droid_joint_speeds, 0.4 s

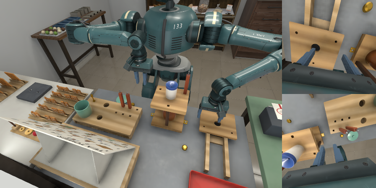R joints 105 30 -92 121 -76 88 91, 336 -64 972, 0 0 -100, -1 -100 0, 27. L joints 96 71 -122 128 -105 68 58, 328 287 794, 0 0 -100, -2 -100 0, 87. Torso joints 340. Base. Camera 851 144 1418, -66 -28 -69, -32 94 -7

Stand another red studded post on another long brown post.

[-0.16, 0.55, -0.14, 0.16, -0.26, -0.04, -0.39, 0.75, 0.00, 0.00, 0.00, 0.00, 0.00, 0.00, 0.00, 0.21, 0.000, 0.000, 0.000, 0.000]
